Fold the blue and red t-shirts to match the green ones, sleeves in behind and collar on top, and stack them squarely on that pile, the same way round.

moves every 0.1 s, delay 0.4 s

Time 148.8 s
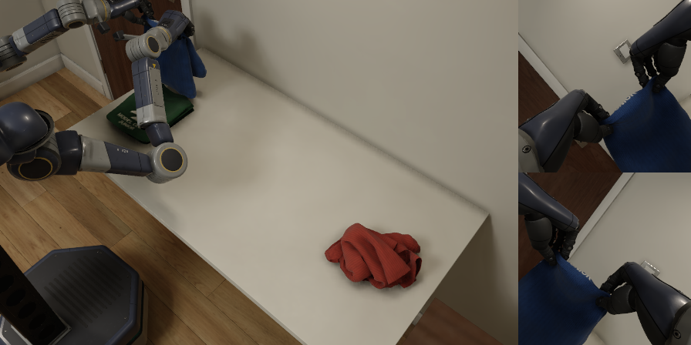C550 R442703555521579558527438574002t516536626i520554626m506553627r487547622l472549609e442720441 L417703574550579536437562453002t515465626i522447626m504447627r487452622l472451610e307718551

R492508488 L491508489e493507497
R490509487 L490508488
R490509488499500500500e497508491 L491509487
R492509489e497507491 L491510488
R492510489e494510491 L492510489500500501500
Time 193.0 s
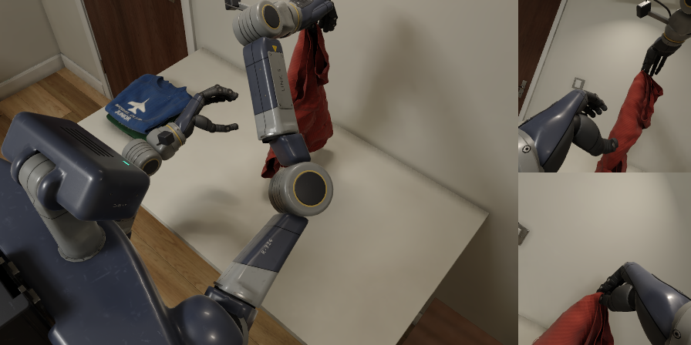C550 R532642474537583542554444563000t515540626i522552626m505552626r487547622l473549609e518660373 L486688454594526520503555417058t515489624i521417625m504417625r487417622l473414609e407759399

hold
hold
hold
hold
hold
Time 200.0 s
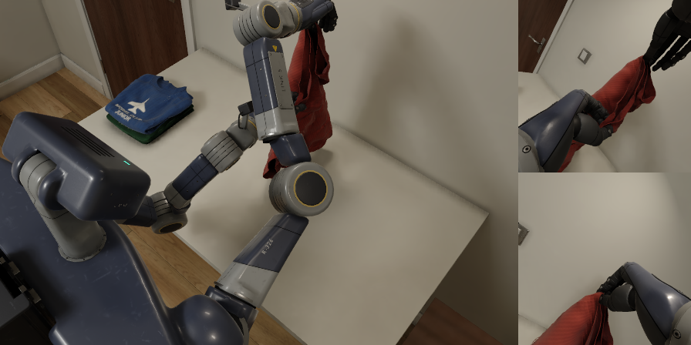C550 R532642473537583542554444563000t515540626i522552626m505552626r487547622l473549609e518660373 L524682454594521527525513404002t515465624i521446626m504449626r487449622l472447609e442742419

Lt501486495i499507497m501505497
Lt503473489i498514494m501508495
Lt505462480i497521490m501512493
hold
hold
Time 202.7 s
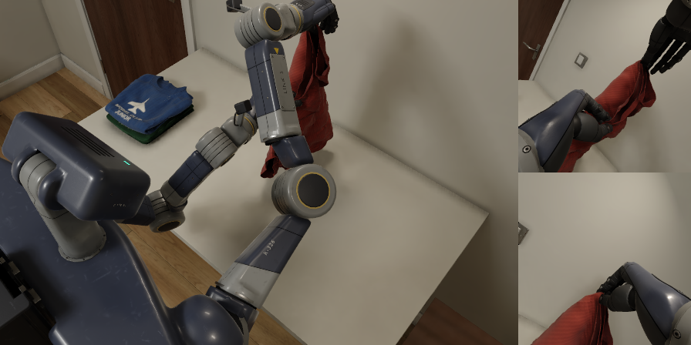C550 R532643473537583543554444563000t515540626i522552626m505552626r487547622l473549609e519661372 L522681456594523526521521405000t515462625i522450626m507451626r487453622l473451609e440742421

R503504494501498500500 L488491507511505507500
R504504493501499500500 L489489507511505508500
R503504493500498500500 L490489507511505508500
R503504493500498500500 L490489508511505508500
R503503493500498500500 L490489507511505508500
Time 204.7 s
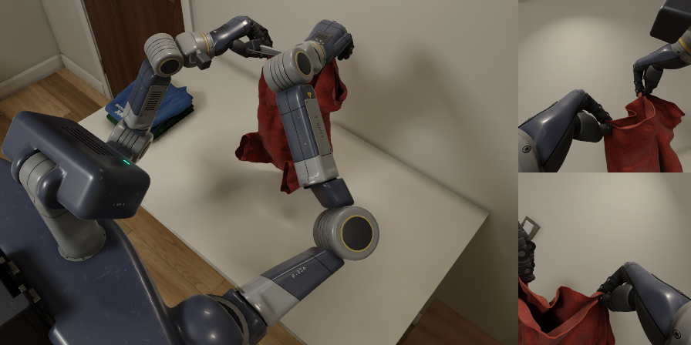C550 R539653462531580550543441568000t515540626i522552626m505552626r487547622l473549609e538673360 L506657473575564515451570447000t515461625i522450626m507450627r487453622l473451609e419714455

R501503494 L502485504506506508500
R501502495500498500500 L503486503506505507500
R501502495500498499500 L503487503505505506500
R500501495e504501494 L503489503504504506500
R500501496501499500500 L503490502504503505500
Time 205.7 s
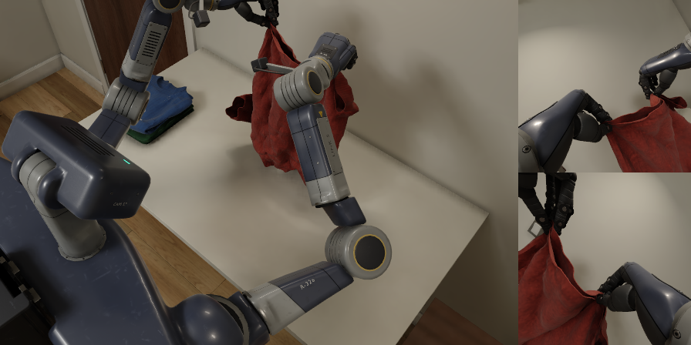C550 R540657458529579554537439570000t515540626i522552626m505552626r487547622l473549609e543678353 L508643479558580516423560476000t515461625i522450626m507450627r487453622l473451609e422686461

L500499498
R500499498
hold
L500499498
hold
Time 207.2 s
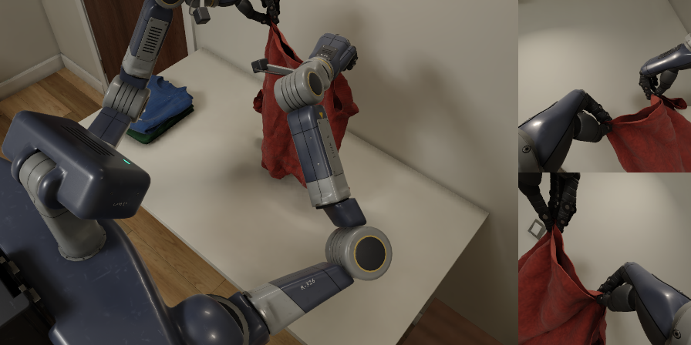C550 R540657457529579554537439570000t515540626i522552626m505552626r487547622l473549609e543679353 L509643479557581516422559477000t515461625i522450626m507450627r487453622l473451609e423684460

hold
R499498498
R499497497t503530486i497485493m500495496r500506501l498505501
R499497497t501504496i499505499m499511499r499514502l496516502
R499497497t501481499i500521499m499520500r498528500l499525501
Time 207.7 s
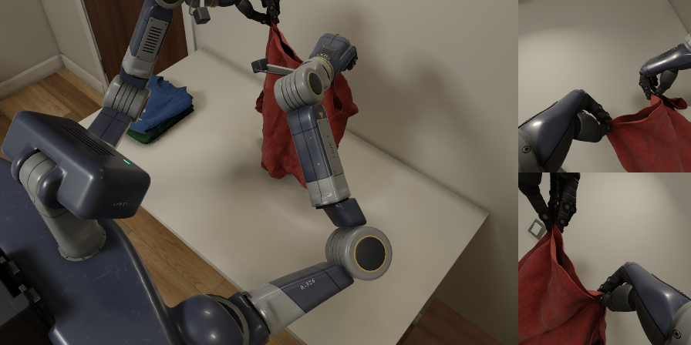C550 R540657457529579554537439570000t515540626i522552626m505552626r487547622l473549609e543679353 L509643479557581516422559477000t515461625i522450626m507450627r487453622l473451609e423684461

R499497497t502474500i503523499m500523500r500522500l501525499
R498497496t501473500i502521499m500518500r502513499
Rt500487500i501509500m500509500r502508499l502508498
R499497497t500497499m500503500
Rt500501500
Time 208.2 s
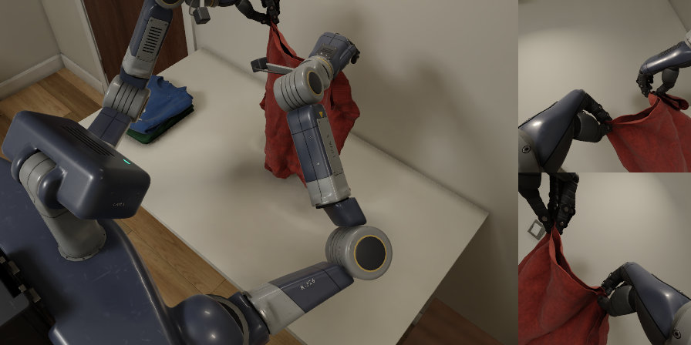C550 R540656457529579554537439570016t515534624i520564626m504566625r486567623l470568611e543678353 L509643479557581516422559477000t515461625i522450626m507450627r487453622l473451609e423684461

hold
hold
hold
hold
R499494495 L501498497
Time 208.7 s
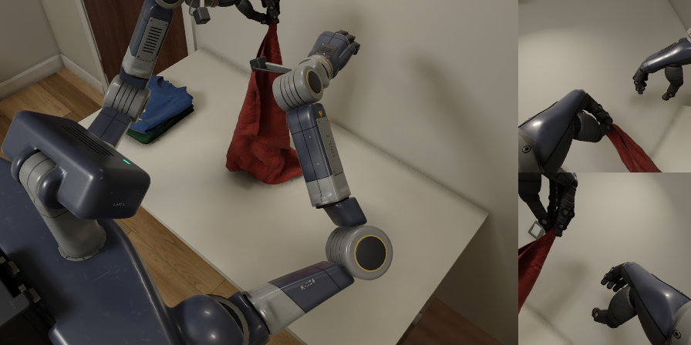C550 R540655456529579554537439570048t515515624i521578626m504578625r488578621l473580609e543678353 L509643479557581516422559477000t515461625i522450626m507450627r487453622l473451609e423684461

R499489492 L502496497
R499486490 L503495497501499499500
R499484489 L503494496
R500485487 L504494495500499499500
R500487486 L504494495500498498500
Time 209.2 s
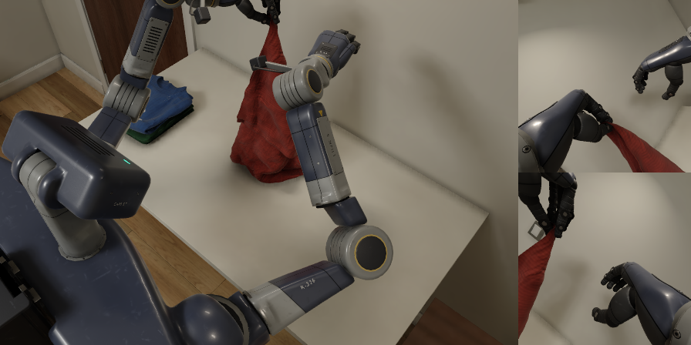C550 R540653455529579554537439570048t516516624i521578626m504578625r488579621l473580609e543677353 L509642479557581516422559477000t515461625i522450626m507450627r487453622l473451609e423684460

R500490485 L505494495501498498500
R500495484501499499500 L506494495
R501500482501498499500e509505485 L507494493501499499500
R502505480501498500500 L507494493501498499500
R502508478502498500500 L508494492500498499500e502494499
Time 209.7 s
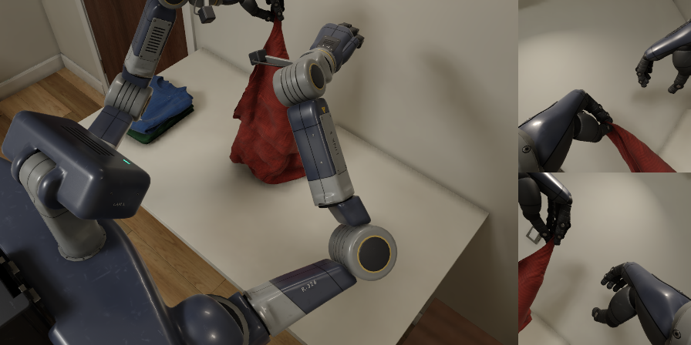C550 R539646449529579554537439570048t516516624i521578626m504578625r488579621l473580609e544673351 L511640478558579518425561476000t515461625i522450626m507450627r487453622l473451609e424683460

R502511477502498499500 L508494492500498498500e503494499
R503515477502498499500 L508494492
R503517477502498499500 L508494491501498499500
R504519476501498499500 L509494491501498499500
R504521476501498499500 L509494491501498499500
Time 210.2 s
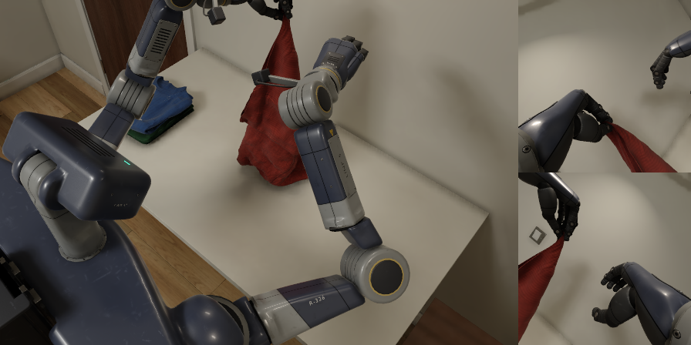C550 R540648439528577557534436569048t516516624i521578626m504578625r488579621l473580609e548677343 L516637475559578521426563474000t515461625i522450626m507450627r487453622l473451609e426680459

R504522477502498500500 L509495491500498499500
R504522477502498500500 L508495491500498498500
R503522478501498499500e500527475 L508496491
R503523479501498499500e498526473 L508496491501499499500
R503522479502498499500 L508496491501498499500
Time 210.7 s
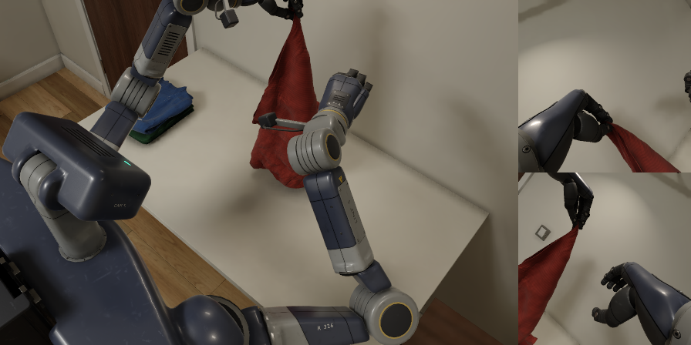C550 R542659427527574561530433568048t516516624i521578626m504578625r488579621l473580609e553690331 L521634471560577524429564472000t515461625i522450626m507450627r487453622l473451609e430677458

R503521480502498500500 L508496490501498499500
R503519481502499501500 L507497490501498499500
R502518482504501503500 L506497491500498498500
R502518483507503507500 L507497491
R502517483508504509500 L507497491501499499500
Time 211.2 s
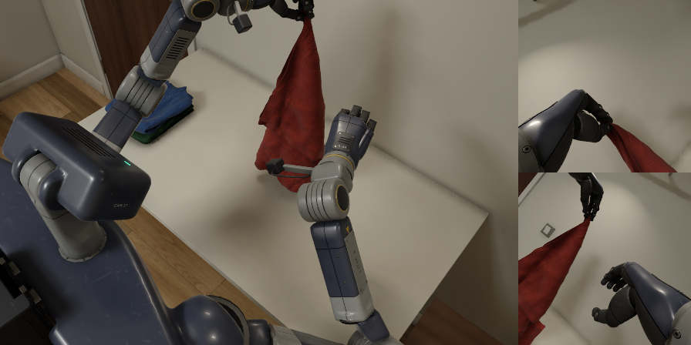C550 R545671415526571565527430566048t516516624i521578626m504578625r488579621l473580609e552707317 L526632466561575526431566470000t515461625i522450626m507450627r487453622l473451609e433675457

R502516483509505510500 L506497491501498499500
R502517483509506510500 L506497491501498499500
R501517484509506510500 L507497491500498499500
R501517485509505510500 L507497491500498499500
R502516485508505510500e464529491 L506498491
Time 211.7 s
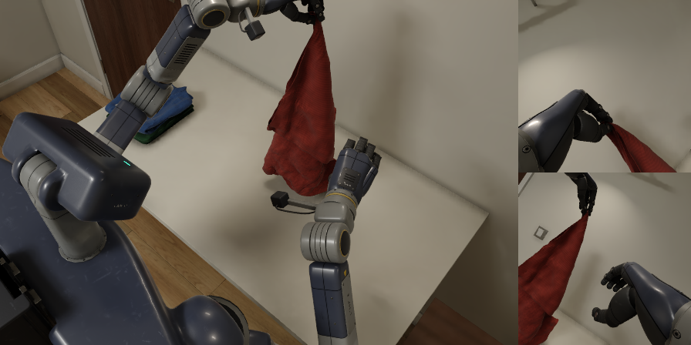C550 R546681406521566572537426556048t516516624i521578626m504578625r488579621l473580609e543725307 L531631462561573529433568469000t515461625i522450626m507450627r487453622l473451609e437674455

R501515486508505509500e463526493 L506498492501499499500
R500514487508505509500 L506498492501498499500
R501514488507504508500 L505498492
R501513490507504507500 L504498493500499499500
R501511491506504507500 L504499494e503498498
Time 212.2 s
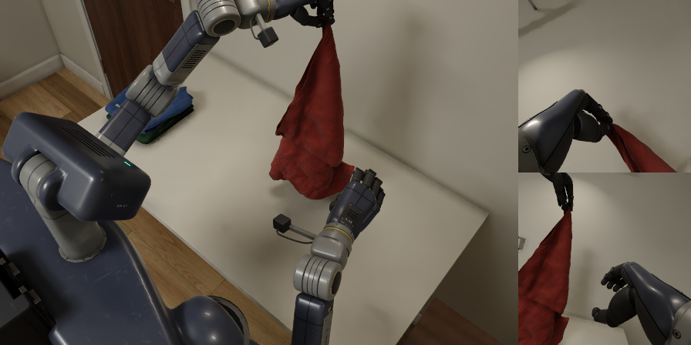C550 R548690397518556581557427538048t516516624i521578626m504578625r488579621l473580609e524745302 L535629457562572531435569467000t515461625i522450626m507450627r487453622l473451609e441672452

R500510492505503506500 L503499494501499499500e503498498
R500509493505503506500 L503499494e503498498
R499508494505503505500 L503499495500499499500
R499507495504502504500 L502499496
R499504497 L500499497
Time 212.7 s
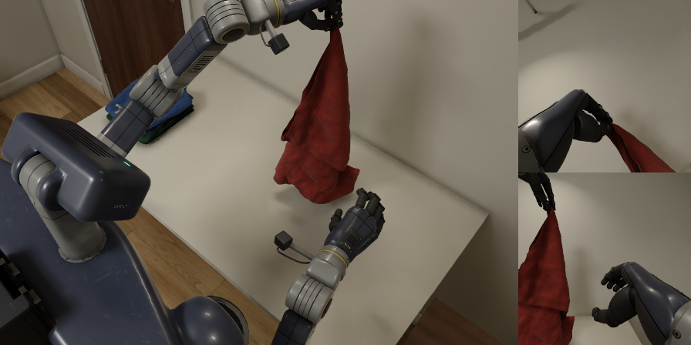C550 R548697392517547587570432523048t516516624i521578626m504578625r488579621l473580609e502756302 L539629454562571533437570466000t515461625i522450626m507450627r487453622l473451609e444670451

hold
hold
hold
R499499499
L498499500
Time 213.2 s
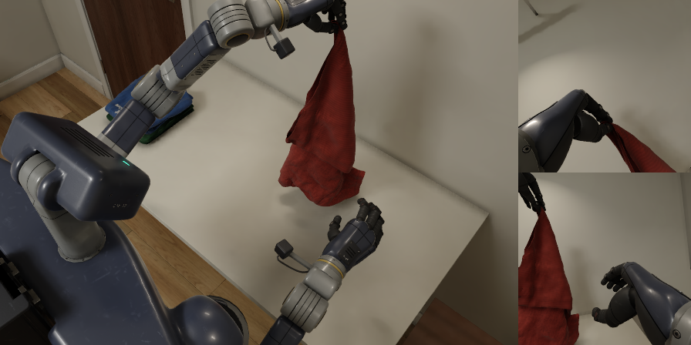C550 R548701390517542589575436516048t516516624i521578626m504578625r488579621l473580609e487759306 L540629452562571534438571466000t515461625i522450626m507450627r487453622l473451609e445670450

L497499501
hold
L498500499
hold
hold
hold
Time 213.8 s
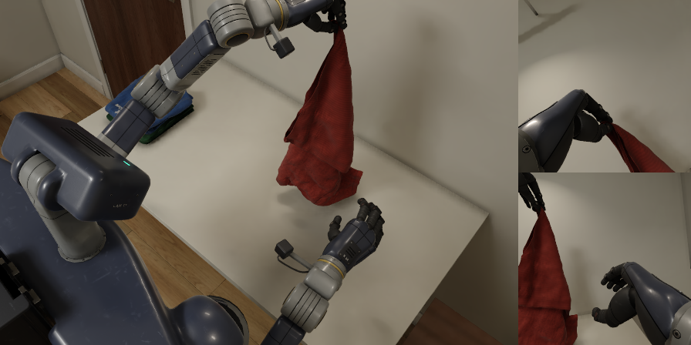C550 R549700390517543589575436516048t516516624i521578626m504578625r488579621l473580609e488759306 L540629452562571534438571466000t515461625i522450626m507450627r487453622l473451609e445670450

hold
hold
hold
hold
hold
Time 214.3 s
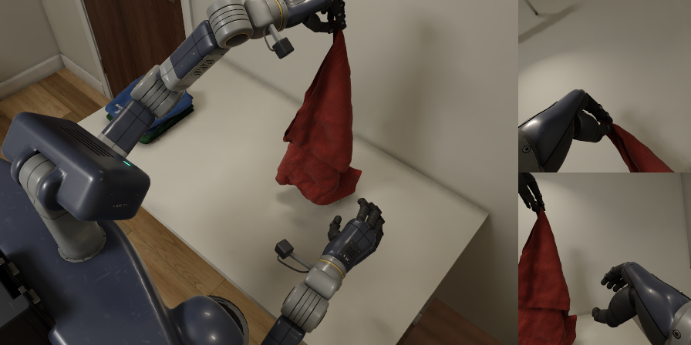C550 R549700390517543589575436516048t516516624i521578626m504578625r488579621l473580609e488759306 L540629452562571534438571466000t515461625i522450626m507450627r487453622l473451609e445670450

hold
R497499501501501501500 L499499500500499500500
R496499504501502502500 L499499500501498500500
R494499506501502503500 L498499500501497499500
R493499507502502503500 L498499500500496499500
R492499508502502504500 L499499500500496500500
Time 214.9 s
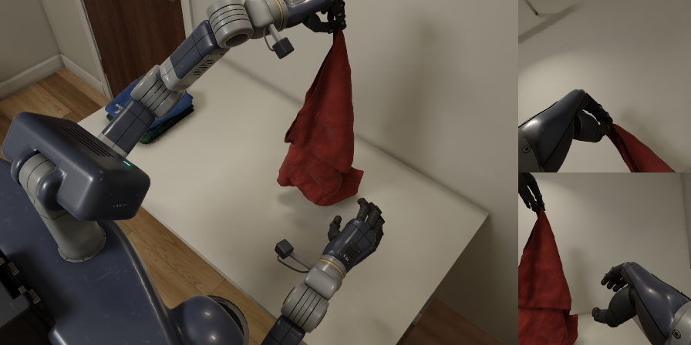C550 R549700390517543589575436516048t516516624i521578626m504578625r488579621l473580609e488759306 L540629452562571534438571466000t515461625i522450626m507450627r487453622l473451609e445670450

R491499508502503504500 L499498500501496500500
R491498509502504504500 L499499500501495499500
R490498510503504505500 L499499500501495499500
R490498511503503505500 L499499500501495499500
R490498511502503505500 L499499500501494499500
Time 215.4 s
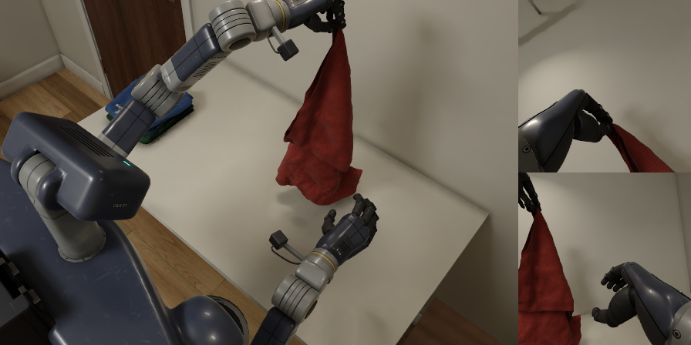C550 R545700394518541589580441511048t516516624i521578626m504578625r488579621l473580609e488759307 L540629453560570539441571462000t515461625i522450626m507450627r487453622l473451609e446669449

R490498511502504505500 L499499500500494499500
R490498511503504505500 L499499501500494499500
R489498512503504505500 L499499501501495500500
R489498512503504505500 L499499500501495500500
R490498511503504505500e521494515 L499499500501494499500
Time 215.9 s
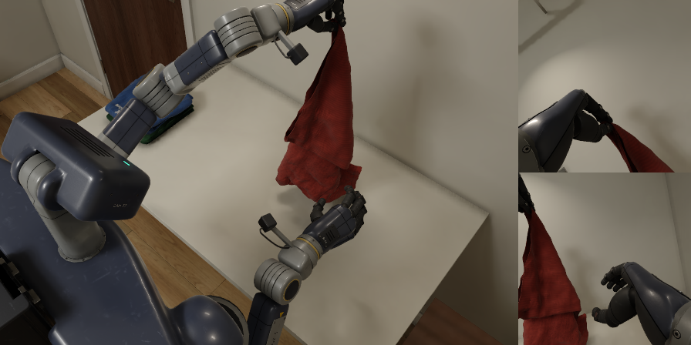C550 R541699400520539590585447504048t516516624i521578626m504578625r488579621l473580609e493758309 L540629454557569545446573458000t515461625i522450626m507450627r487453622l473451609e447668448

R490498511502504506500e521494518 L499499501501494499500
R490498512502504506500e517494520 L500499500501494499500
R489498512503504505500e514493519 L499498500501494499500
R489498511503504505500 L499499500501495500500
R489497511503503505500 L499499501500495499500
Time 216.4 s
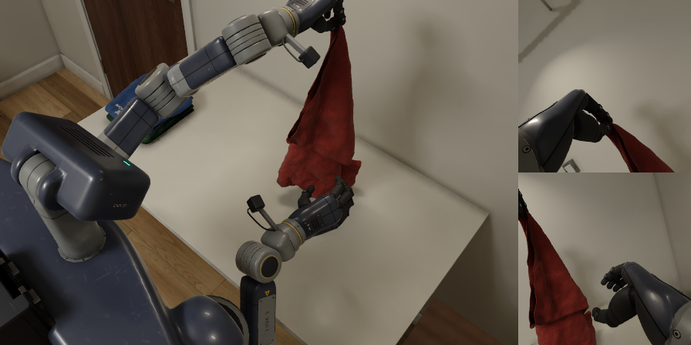C550 R536698406524536590590456494048t516516624i521578626m504578625r488579621l473580609e502756315 L540629455553567552451574453000t515461625i522450626m507450626r487453622l473451609e449666446

R490498511503503505500 L499499501500494499500
R490498511502504505500 L499499500501494500500e502495496
R490498511502504505500 L499499500501495499500
R490498511502503505500 L499499500501495499500
R491499510502503505500 L499499500500495500500
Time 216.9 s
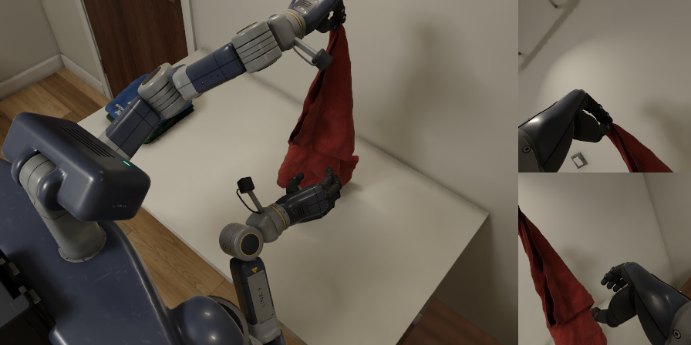C550 R531697413527533590593466485048t516516624i521578626m504578625r488579621l473580609e510752327 L540628456548566558458575449000t515461625i522450626m507451626r487453622l473451609e451664444

R491498509502503504500 L499499500501495500500
R492498508502503504500 L500499500501496499500
R493498507502503503500 L500499500500497499500
R494498505502502503500 L499499500500497500500
R495499504501501502500 L499499500501497500500
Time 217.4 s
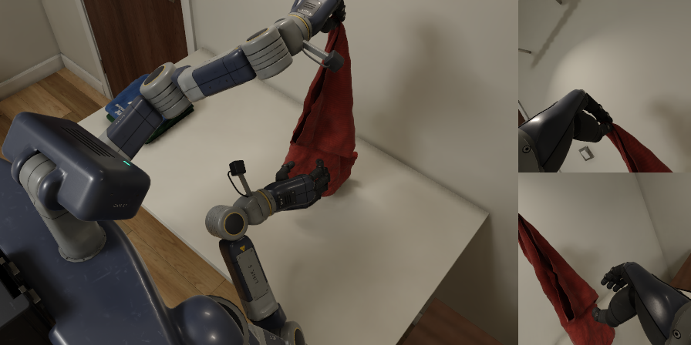C550 R526697420530532590594477477048t516516624i521578626m504578625r488579621l473580609e511748339 L540628457542565563464576446000t515461625i522450626m507451626r487453622l473451609e453662441

R497499502 L499499499
hold
R499500499500500500500
hold
hold
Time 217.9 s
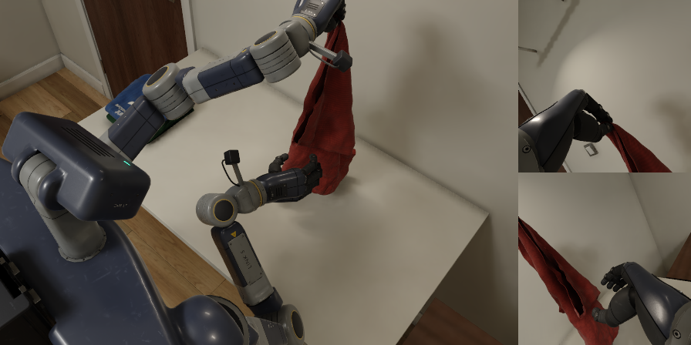C550 R523696424532531589594483472048t516516624i521578626m504578625r488579621l473580609e511745345 L540628458538564566468577444000t515461625i522450626m507451626r487453622l473451609e455661439

hold
R499499500 L499499498
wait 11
R498501502
R497502505
R497502508
R498503509
R498504510
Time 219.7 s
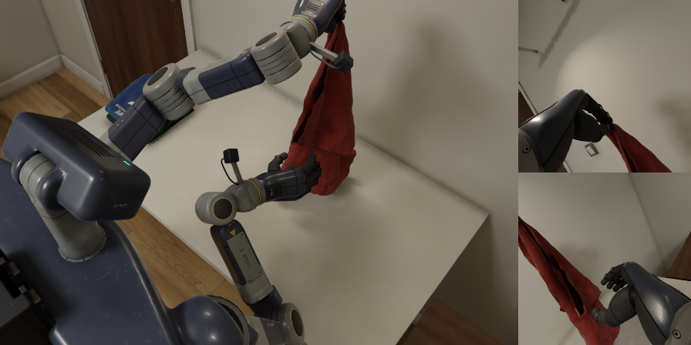C550 R523696424532531589594483472048t516516624i521578626m504578625r488579621l473580609e511745346 L540628457538564567468577444000t515461625i522450626m507451626r487453622l473451609e455661439

R498504511
R498503512e503496505
R499503512
R501504511
R501504511
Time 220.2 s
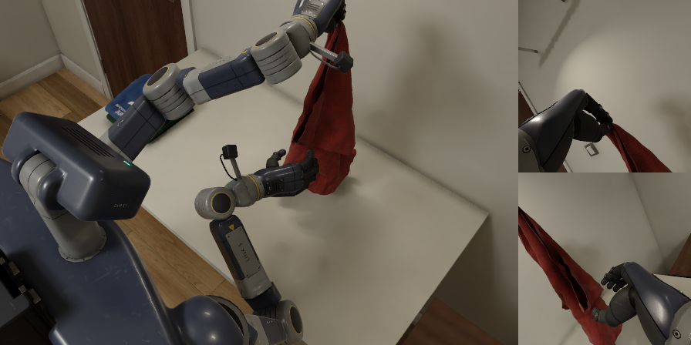C550 R522698429532531589594483472048t516516624i521578626m504578625r488579621l473580609e510744347 L540628457538564567468577444000t515461625i522450626m507451626r487453622l473451609e455661439

R501504511
R502503511
R503503511
R503503511
R504503510
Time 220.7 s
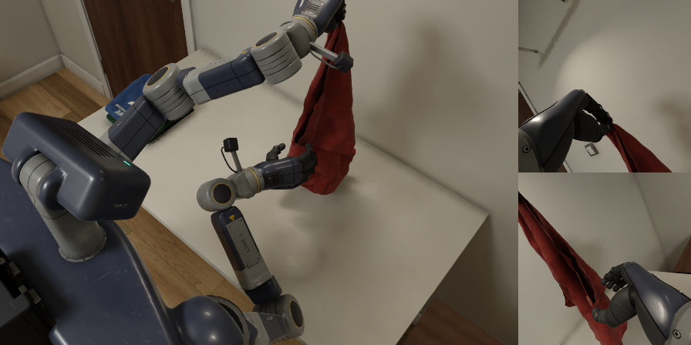C550 R522701436532531589594483472048t516516624i521578626m504578625r488579621l473580609e510742350 L540628457538564567468577444000t515461625i522450626m507451626r487453622l473451609e455661439

R504503509
R503501507
R503501505
hold
hold
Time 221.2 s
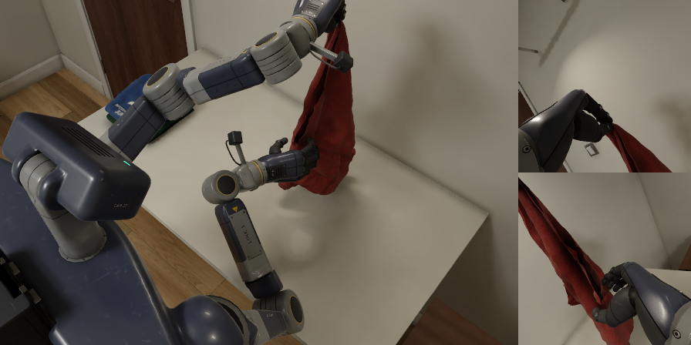C550 R524703443532531589594483472048t516516624i521578626m504578625r488579621l473580609e511741352 L540628457538564567468577444000t515461625i522450626m507451626r487453622l473451609e455661439

R499499499
hold
Rt499502500i500498500m500499500r500499500l500497500
Rt499505500i500495500m500496500r500495500l500494500
Ri500495500l500494500
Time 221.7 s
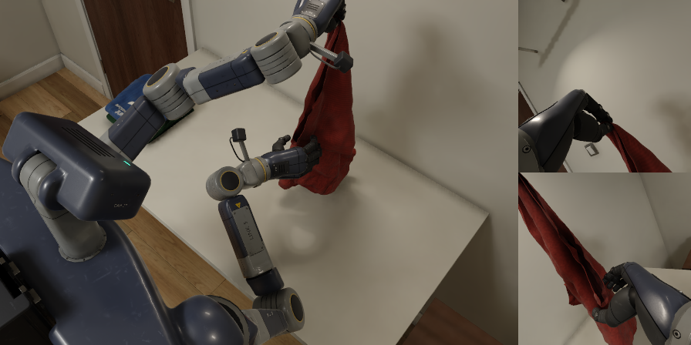C550 R526704445532531589594483472048t516516624i521578626m504578625r488579621l473580609e511741352 L540628457538564567468577444000t515461625i522450626m507451626r487453622l473451609e455661439

Rt500505500i500494500m500496500r500495500l500494500
Rt500504500i500494500m500496500r500495500l500495500
Rt500504500i500494500m500496500r500495500l500495500
Rt500504500i500494500m500496500r500495500l500495500
Rt500504500i500494500m500496500r500495500l500495500
